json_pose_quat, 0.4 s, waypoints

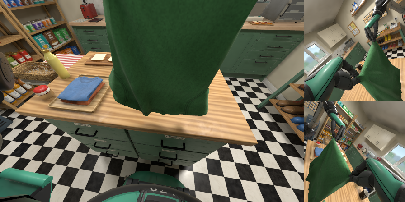R 380 -126 1340, 24 27 -93, 62 70 36, 0, tips 17 45 125, 23 53 126, 8 49 126, -13 47 122, -28 49 109. L 379 129 1346, 25 -28 -93, -62 69 -38, 0, tips 17 -36 125, 22 -51 126, 9 -51 127, -13 -47 122, -27 -49 109. Base. Head 9 43. Camera 128 12 1308, 64 11 -76, 15 -99 -2
{"right": {"position": [0.380, -0.126, 1.340], "rotation": [0.064, 0.347, 0.920, 0.171], "gripper": 0.000, "thumb": [0.017, 0.045, 0.125], "index": [0.023, 0.053, 0.126], "middle": [0.008, 0.049, 0.126], "ring": [-0.013, 0.047, 0.122], "little": [-0.028, 0.049, 0.109]}, "left": {"position": [0.379, 0.129, 1.346], "rotation": [0.066, -0.352, 0.916, -0.179], "gripper": 0.000, "thumb": [0.017, -0.036, 0.125], "index": [0.022, -0.051, 0.126], "middle": [0.009, -0.051, 0.127], "ring": [-0.013, -0.047, 0.122], "little": [-0.027, -0.049, 0.109]}, "base": [0.000, 0.000, 0.000], "head": [0.150, 0.750]}

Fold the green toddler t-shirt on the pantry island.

{"right": {"position": [0.393, -0.126, 1.378], "rotation": [0.065, 0.347, 0.919, 0.177], "thumb": [0.019, 0.080, 0.107], "index": [0.019, 0.029, 0.115], "middle": [0.005, 0.038, 0.119]}, "left": {"position": [0.390, 0.129, 1.383], "rotation": [0.070, -0.351, 0.916, -0.180], "thumb": [0.019, -0.073, 0.107], "index": [0.018, -0.030, 0.115], "middle": [0.005, -0.039, 0.120], "ring": [-0.013, -0.048, 0.121], "little": [-0.028, -0.050, 0.109]}}
